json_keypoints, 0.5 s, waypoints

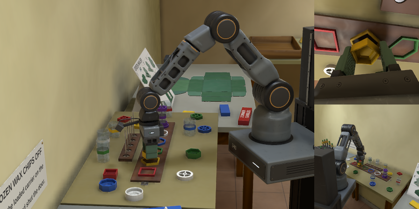R 508 -24 46, 0 0 -100, -11 -99 0, 50. Base. Camera 955 1569 758, -27 -91 -31, -95 30 -3
{"arm": {"points": [508.3, -24.1, 166.4, 512.2, 10.8, 46.3, 504.6, -59.1, 46.4]}, "base": [0.0, 0.0, 0.000]}

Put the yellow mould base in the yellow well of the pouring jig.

{"arm": {"points": [508.1, -24.2, 147.8, 511.4, 5.8, 27.8, 504.9, -54.4, 27.9]}}
